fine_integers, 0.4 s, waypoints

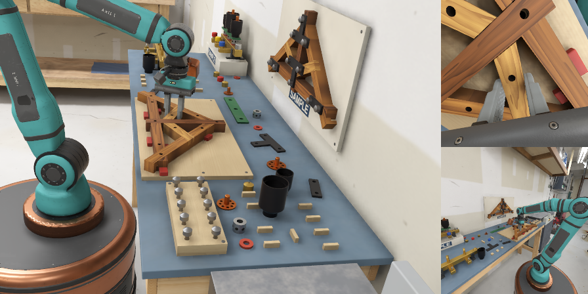R 371 -162 37, 0 0 -100, -78 62 0, 27. Base. Camera -62 -1352 560, 41 80 -44, 91 -40 10
37067,-16175,3749,-13685,28279,19,2745,0,0,0

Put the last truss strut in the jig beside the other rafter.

37066,-16175,3648,-13623,28269,16,4245,3,9,-1
